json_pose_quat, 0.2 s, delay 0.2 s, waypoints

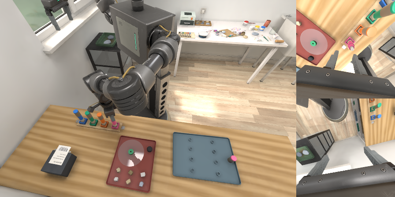R 390 -228 1351, 1 -9 -100, 79 61 -5, 110. L 434 214 976, 0 0 -100, -35 -94 0, 44. Base. Camera 522 675 1646, -39 -50 -78, -78 63 -2
{"right": {"position": [0.390, -0.228, 1.351], "rotation": [0.022, 0.442, 0.896, -0.039], "gripper": 0.110}, "left": {"position": [0.434, 0.214, 0.976], "rotation": [0.000, -0.984, 0.178, -0.001], "gripper": 0.044}, "base": [0.000, 0.000, 0.000]}

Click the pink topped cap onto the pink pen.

{"right": {"rotation": [0.023, 0.442, 0.896, -0.039]}, "left": {"position": [0.377, 0.301, 0.963], "rotation": [-0.001, -0.984, 0.179, -0.001]}, "base": [0.001, 0.000, 0.000]}
